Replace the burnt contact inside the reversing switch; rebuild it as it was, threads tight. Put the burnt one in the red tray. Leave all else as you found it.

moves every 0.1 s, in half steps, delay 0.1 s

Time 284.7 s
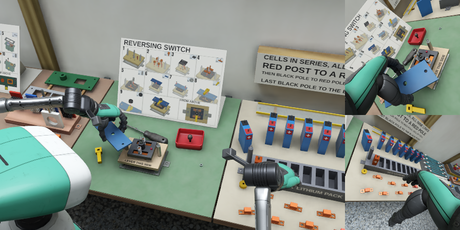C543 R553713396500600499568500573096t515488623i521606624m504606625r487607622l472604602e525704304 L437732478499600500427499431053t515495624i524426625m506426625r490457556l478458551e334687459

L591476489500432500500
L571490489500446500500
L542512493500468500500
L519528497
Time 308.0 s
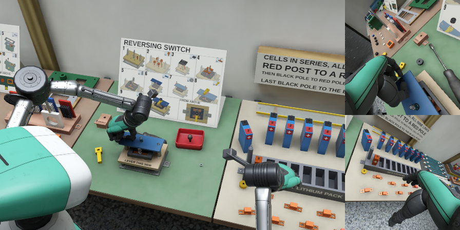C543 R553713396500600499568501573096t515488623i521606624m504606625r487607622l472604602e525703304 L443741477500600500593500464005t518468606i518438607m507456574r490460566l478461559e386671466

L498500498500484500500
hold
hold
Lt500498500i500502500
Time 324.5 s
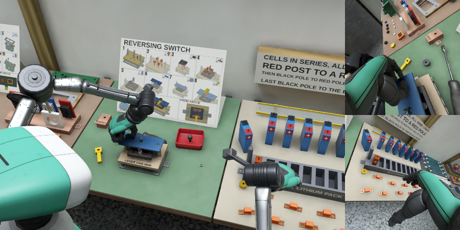C543 R553713396500600499568500573096t515488623i521606624m504606625r487607622l472604602e525704304 L443741477500600500599500484002t518466606i519441608m506457574r490460566l478461559e389668465

Li500505500
Lt500497498i500504497m500500499r500500499
Lt501490495i502508494m500500497r500500497l501500498
Lt502485492i503512491
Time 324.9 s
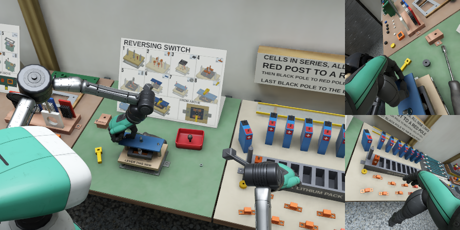C543 R553713396500600499568500573096t515488623i521606624m504606625r487607622l472604602e525704305 L443741477500600500599500484000t518467606i519445608m506457574r490460566l478461559e389668465

L500500498500520500500i503513491m500500497r500500497l501500497
L498500498500546500500t501485492i503515491m500500497r500500497
L498500500498576500500m500500497l501500498e472484499
L498500500498598500500m500500497r500500497l500500498
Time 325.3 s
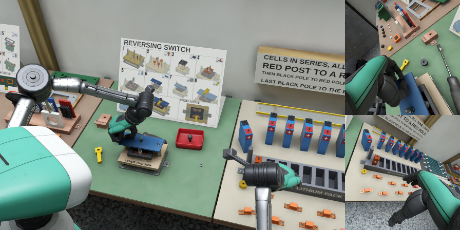C543 R553713396500600499568501573096t515488623i521606624m504606625r487607622l472604602e525704304 L443741477500600500595500469000t519465606i519445608m506456570r491460562l479461556e388668465

L500500500500610500500t501484491m500500497l500500498e435482502
L500502500500614500500m500500497r500500497l500500498
L500502500498616500500e399528512
L500502500498616500500i504515490m500500497r499499498l500499498e382556513
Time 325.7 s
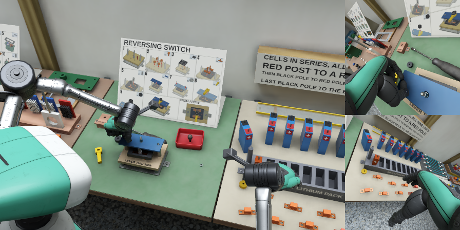C543 R553713396500600499568501573096t515488623i521606624m504606625r487607622l472604602e525704304 L443741478500600500550500413000t519465607i519445608m507456566r491460559l479461554e376665465

L500502500498616498500e376572504
L500502500501616496500
L500502500501616496500m500499499r500498499l500499499
L500502500501614496500
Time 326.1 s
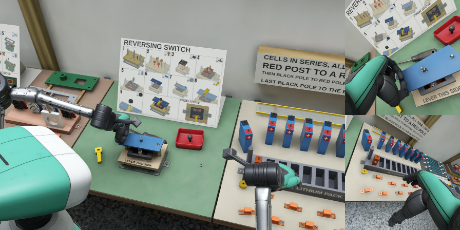C543 R553713396500600499568501573096t515488623i521606624m504606625r487607622l472604602e525704304 L443741479500600499481499402000t519465607i519445608m507456563r490459557l479460552e352677466

L500502500501608496500
L500502500501600496500
L500502500501594496500
L500502500500592498500
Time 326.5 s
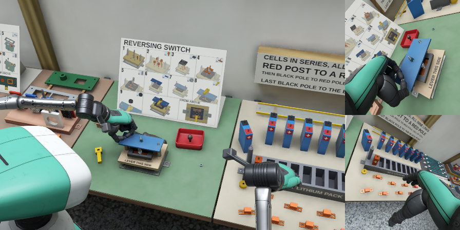C543 R553713396500600499568501573096t515488623i521606624m504606625r487607622l472604602e525704304 L443741479499600499413499451000t518465607i519445609m507455563r490458556l478459551e337686461

L500502500500592498500
L500502500500596498500
L500502500500598498500
L500502500500590498500
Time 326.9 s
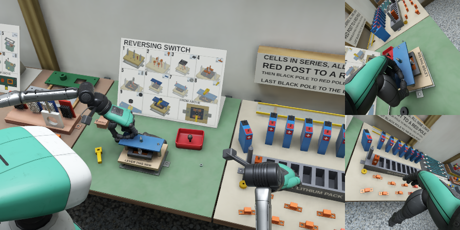C543 R553713396500600499568500573096t515488623i521606624m504606625r487607622l472604602e525704304 L444741478499600500401499516000t518465607i519445609m507455563r490458556l478459551e340686463

L500502498498576498500
L500502498498550498500
hold
L500502500500506500500
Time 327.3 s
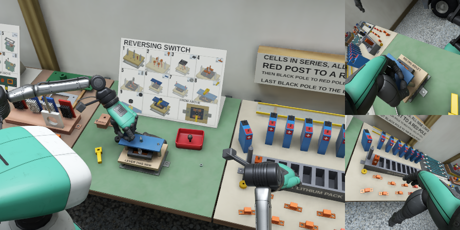C543 R553713396500600499568500573096t515488623i521606624m504606625r487607622l472604602e525704304 L444741477500600500423500564000t519465607i519445609m507455563r490458556l478459551e349686467

hold
hold
L500502500500508500500
L500502500500520500500
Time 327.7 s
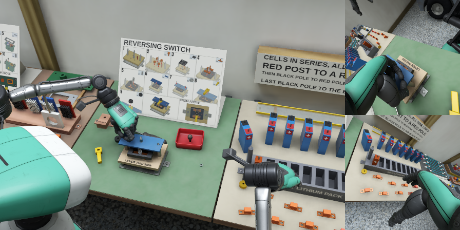C543 R553713396500600499568500573096t515488623i521606624m504606625r487607622l472604602e525704304 L444741477500600500425500566000t519465607i519445608m507455563r490458556l478459551e350686467

L500502500500534500500
L500502500500548500500
L500502500500554500500
L500502500500556500500
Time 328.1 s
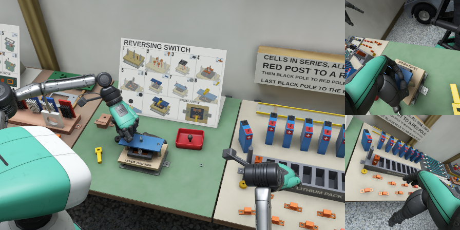C543 R553713396500600499568500573096t515488623i521606624m504606625r487607622l472604602e525704304 L444741477500600500441500581000t519465607i519445609m507455563r490458556l478459551e355687468

L500502500500556500500
L500502500500556502500e556494507
L500502500500556502500
L500502500500556500500
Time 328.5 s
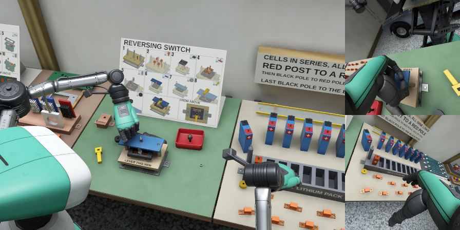C543 R553713396500600499568500573096t515488623i521606624m504606625r487607622l472604602e525704304 L443741477500600500477500597000t519465607i519445608m507455563r490458556l478459551e365687470

L500502500500556500500t499484490r500499499l500499500
L500502500500558500500e549496500
L500502500500550500500
L500502500500540500500
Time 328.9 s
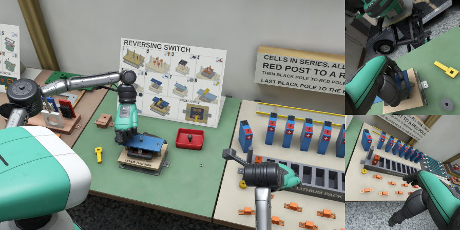C543 R553713396500600499568500573096t515488623i521606624m504606625r487607622l472604602e525704304 L443741477500600500512500599000t519465607i519445608m507455563r490457556l478458551e375686471

L500502500500524502500
L500500500500488500500
hold
hold
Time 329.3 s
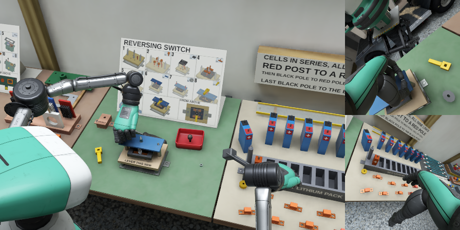C543 R553713396500600499568500573096t515488623i521606624m504606625r487607622l472604602e525704305 L443741477500600500530500595000t520465607i519445609m507455563r490457556l478458551e378686471

hold
hold
Lt499491495i502509495
Lt500499500i500501500
L500498500t500501500i500499500
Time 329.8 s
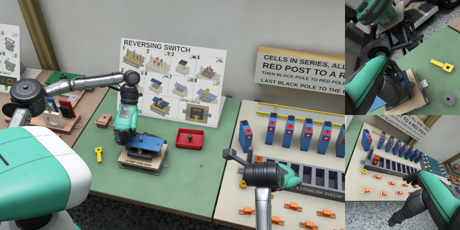C543 R553713396500600499568500573096t515488623i521606624m504606625r487607622l472604602e525704305 L443741477501600500526500597000t519465607i519445609m507455563r490457556l478458551e377686471

Lt500502500i500498500
Lt500503500i500497500
L500500500t499505500i499493500m500501503r500502502l500501502
Lt499503500m500501507r500501504l500501503
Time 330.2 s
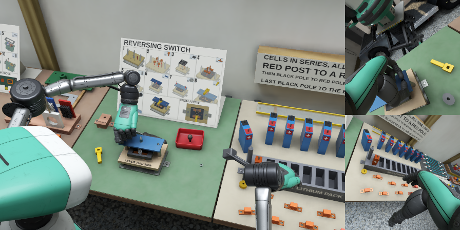C543 R553713396500600499568501573096t515488623i521606624m504606625r487607622l472604602e525704304 L443741477501600500526500597003t519467607i519443609m507455563r490457556l478458551e377686471

Lt498501499i499496499m500501509r500503505l501502505
Lr500501506l501501503
Lt499499500m500500504l501502503
Lr500500504l501501503
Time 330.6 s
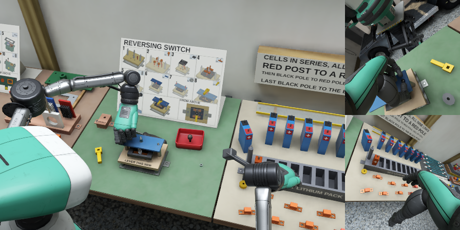C543 R553713396500600499568500573096t515488623i521606624m504606625r487607622l472604602e525704304 L443741477500600500526500597008t518470606i518437608m507457571r490460561l478460556e377686471

L500498500m500500502
L500488500r500500502l500500502
L500470500
L512456498500498500500l500500501
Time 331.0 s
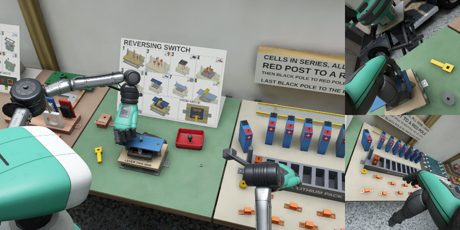C543 R553713396500600499568501573096t515488623i521606624m504606625r487607622l472604602e525704304 L443741477500600500526500597007t517469607i518437608m507457574r490460565l479461559e377686471

L538452492500492500500e531478495
L557464487500476500500e535478494
L563486488500452500500
L569506487500434500500
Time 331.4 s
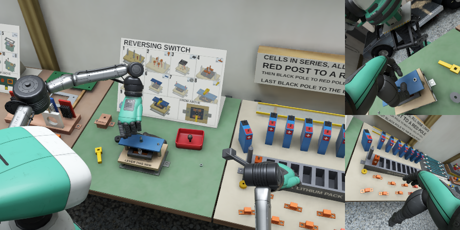C543 R553713396500600499568500573096t515488623i521606624m504606625r487607622l472604602e525704304 L448733476501600500522500598007t517469607i518437608m507457574r490460566l479461559e381682470

L583518485500428500500
L598520482500426500500e523502496
L607520479500424498500e527500496
L607520477500424498500e525500496
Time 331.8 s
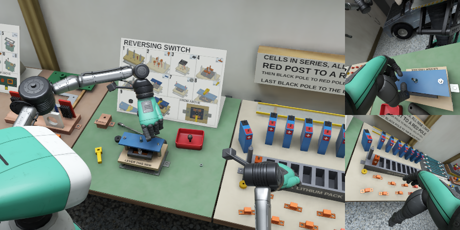C543 R553713397500600499568500573096t515488623i521606624m504606625r487607622l472604602e525704304 L464734473500600500477500597007t517469607i518437608m507457574r490460566l479461560e386683469

L605524477500424498500e529500495
L598520482500426498500e526486490
L580516485501426496500
L561516488501426496500
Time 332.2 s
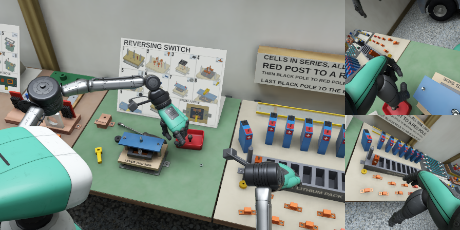C543 R553713396500600499568500573096t515488623i521606624m504606625r487607622l472604602e525704305 L486738468499600499430500572007t517469607i518437608m507457574r490460566l479461560e392682468

L550516490500430498500
L550528490502444498500
L559550487502470498500e554494478
L559570487
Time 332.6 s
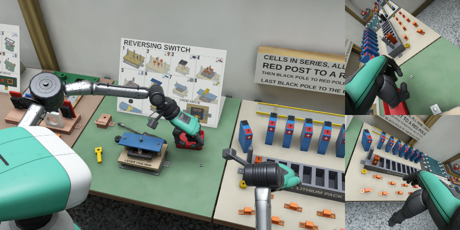C543 R553713396500600499568500573096t515488623i521606624m504606625r487607622l472604602e525704305 L500743466500600499403500526007t517469607i518437608m507457574r490460566l479461560e396677465

L546584491
L525582496502500500500
L508566499
L500542500
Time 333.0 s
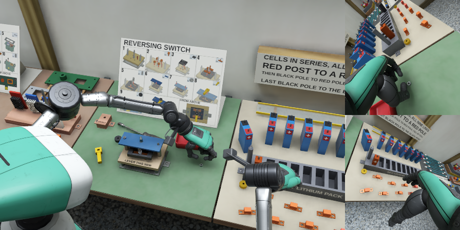C543 R553713396500600499568501573096t515488623i521606624m504606625r487607622l472604602e525704305 L510756463499600499402500522007t517469607i518437608m507457574r490460566l479461560e407684462

L500520500
L500504498
hold
hold
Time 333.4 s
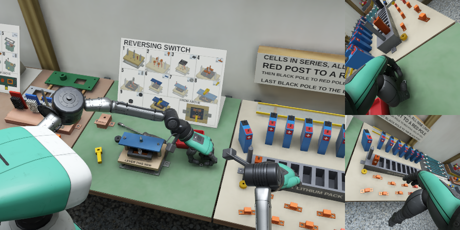C543 R553713396500600499568500573096t515488623i521606624m504606625r487607622l472604602e525704305 L510764463500600500402500522007t517469607i518437608m507457574r490460566l479461560e408688462

hold
L500502502500490500500
L499504504500482500500e505478495
L499506504500478500500
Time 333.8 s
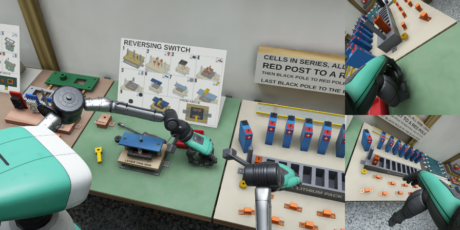C543 R553713396500600499568501573096t515488623i521606624m504606625r487607622l472604602e525704305 L510764464500600500401500517007t517469607i518437608m507457574r490460566l479461560e408687462

L500506502500480500500
L500512500500486500500
L500514500e500512502
L498512500e495516505
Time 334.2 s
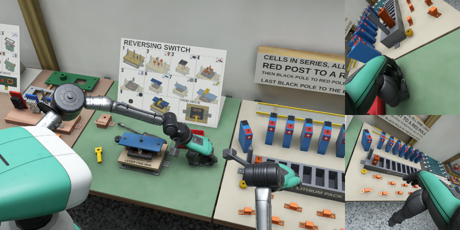C543 R553713396500600499568500573096t515488623i521606624m504606625r487607622l472604602e525704305 L510767464499600500400499505007t517469607i518437608m507457574r490460566l479461560e410683461

Le495508503
hold
hold
L500502500t500498500i500502501
Lt500495500i500504501
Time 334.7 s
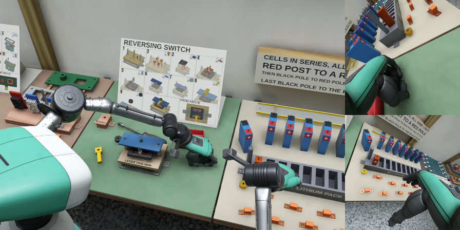C543 R553713396500600499568500573096t515488623i521606624m504606625r487607622l472604602e525704305 L510767464500600500400500505007t517469606i518437607m507457574r490460566l479461560e409685461

Li500505501
Li501505500
Li501505500
Lt500499500i501505500
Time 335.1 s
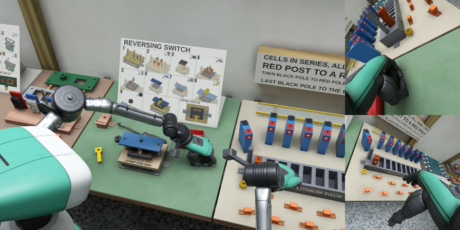C543 R553713396500600499568501573096t515488623i521606624m504606625r487607622l472604602e525704305 L510767464500600500400500505000t517464607i518442608m507457574r490460566l479461560e409685461

Lt500501499i500501499
Lt501500498m500500497r500500497l500500498
Lt501497498i500503499
Li500503500m500500497r500500497l501500497
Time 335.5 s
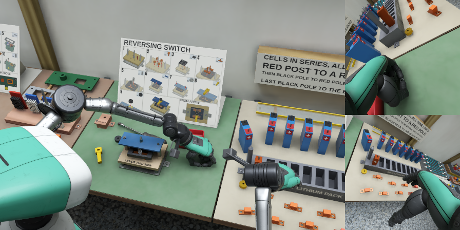C543 R553713396500600499568501573096t515488623i521606624m504606625r487607622l472604602e525704305 L510767464500600500400500505000t518465606i519443607m507457572r490460564l479461558e409685461

Lm500500497r500500497
Ll500499498
Lm500500498r500499498l500499498
L498500500m500499498
L498488502
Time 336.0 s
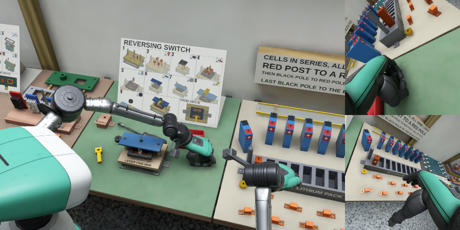C543 R553713396500600499568500573096t515488623i521606624m504606625r487607622l472604602e525704305 L510767464500600500400500505000t518465606i519444608m507457569r490459561l479460555e409685461

L496470501
L490440500
L480422501500498500500e467448505
L469426503498488500500e459444505
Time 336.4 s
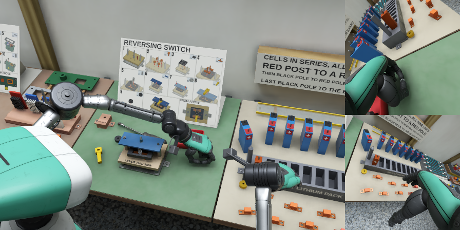C543 R553713397500600499568501573096t515488623i521606624m504606625r487607622l472604602e525704305 L510763464499600500400499505000t518465606i518444608m507456567r491459560l479460555e407681462

L463444502498472500500e459448503
L469466501500454500500e473440490
L480480501500440502500e499446480
L486492498498434502500e509468483
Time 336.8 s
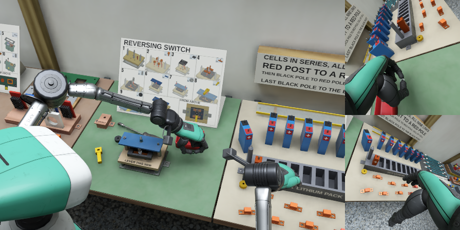C543 R553713397500600499568500573096t515488623i521606624m504606625r487607622l472604602e525704305 L503749465500600500401500486000t518465606i518444608m507456567r491459560l479460555e400669462

L490492498500430502500i501503498e507492493
L486494500500428500500e508510501
L484490501500426500500e515506496
L479486503500428500500e525490484
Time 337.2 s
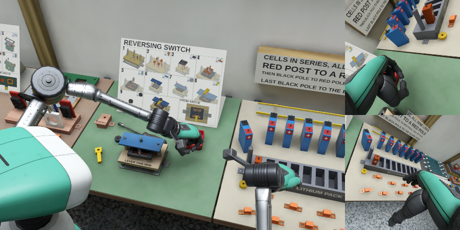C543 R553713396500600499568501573096t515488623i521606624m504606625r487607622l472604602e525704304 L500747465500600500419500442000t518465606i519444608m507456567r491459560l479460555e401666460

L474484500500428502500
L469482503500428502500
L467482503500428502500
L467482505500428502500e528486476
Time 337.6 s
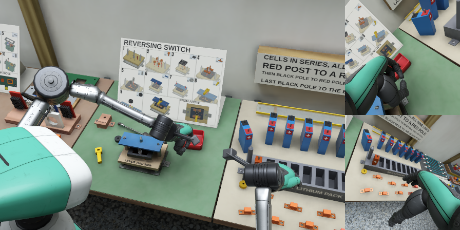C543 R553713396500600499568501573096t515488623i521606624m504606625r487607622l472604602e525704305 L495744466500600500458500409000t518465606i519444608m507456567r491459560l479460555e405664457

L467482503500426502500
L467480501500426502500e526508488
L467484501500428502500e525518494
L467484503500428502500e522506487
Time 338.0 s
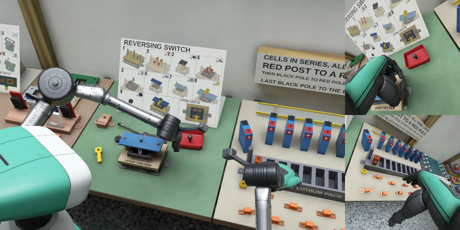C543 R553713396500600499568500573096t515488623i521606624m504606625r487607622l472604602e525704304 L488740466501600500509500400000t518465606i519444608m507456567r491459560l479460555e410663453

L467482503500428502500e521502485
L467480503500428502500e518506489
L469482503498428500500e517512495
L475486502498428500500e517512493
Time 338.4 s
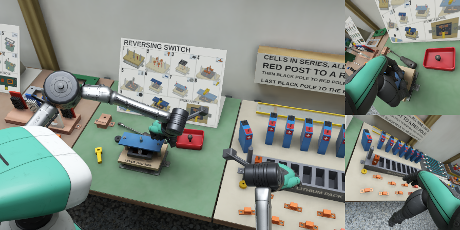C543 R553713396500600499568501573096t515488623i521606624m504606625r487607622l472604602e525704305 L482737467500600501551501414000t518465606i519444608m507456567r491459560l479460555e414664451

L479490503500430500500
L477494502500438502500
L475498502500450502500
L477514502500470500500t500498500
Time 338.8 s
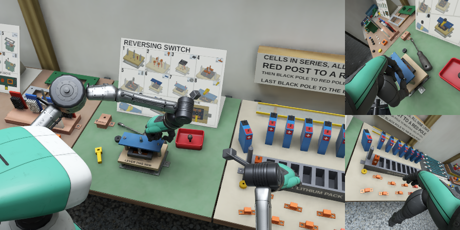C543 R553713396500600499568500573096t515488623i521606624m504606625r487607622l472604602e525704304 L477734468500600501586500450000t518465606i519444608m507456567r491459560l479460555e417667451

L486528502
L492524501498498500500
hold
hold
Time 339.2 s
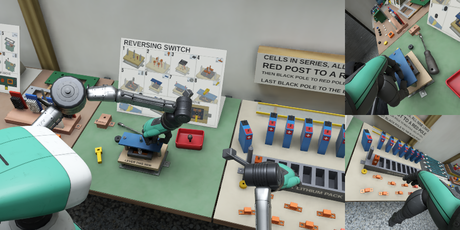C543 R553713396500600499568501573096t515488623i521606624m504606625r487607622l472604602e525704304 L473738468500600500594500466000t518465607i519445607m507456567r491459560l479460555e416670452

hold
L500500500506500499500
L500502500511500496500
L500504500513500494500
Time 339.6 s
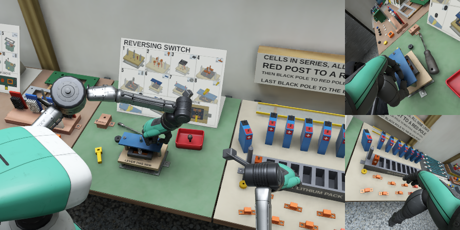C543 R553713396500600499568501573096t515488623i521606624m504606625r487607622l472604602e525704304 L473738468500600501594500467000t518465607i519445607m507456567r491459560l479460555e416670452

L500504500513502496500
L500504500511508498500e495486495
L500504500509516497500
L498504500504522499500
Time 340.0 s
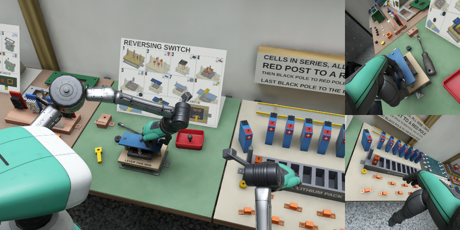C543 R553713396500600499568501573096t515488623i521606624m504606625r487607622l472604602e525704304 L473739468503600509594500465000t518465607i519445607m507456567r491459560l479460555e415668452

L498502500500526498500
L498502500500528500500t500496498
L500504500500530500500
L500504500500530500500
